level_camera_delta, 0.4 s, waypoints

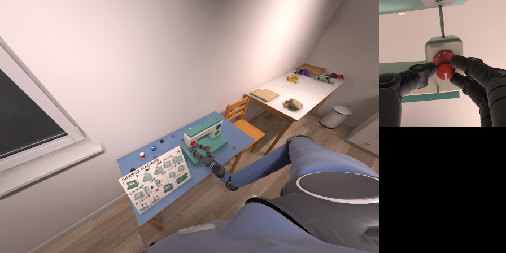R 53 829 597, -58 1 82, -81 -17 -57, 19, tips 0 -20 176, 15 20 178, -15 22 178. Base. Head -20 45. Camera 1746, 0 71 70, 100 0 0

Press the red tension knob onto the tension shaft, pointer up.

R496501505500500500486t500522491i500483493m500479492 B500500500
